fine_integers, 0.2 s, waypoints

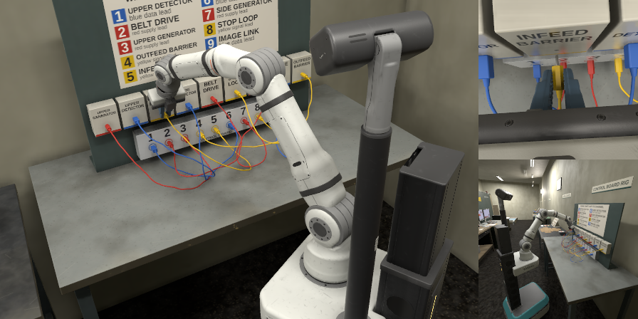R 747 -131 200, 45 -23 -87, -45 -89 0, 13. Base. Camera -336 871 936, 52 -66 -54, -81 -59 -6
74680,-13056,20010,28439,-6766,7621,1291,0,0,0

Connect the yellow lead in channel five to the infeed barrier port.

75077,-13263,20010,28386,-6897,7612,0,-15,0,1
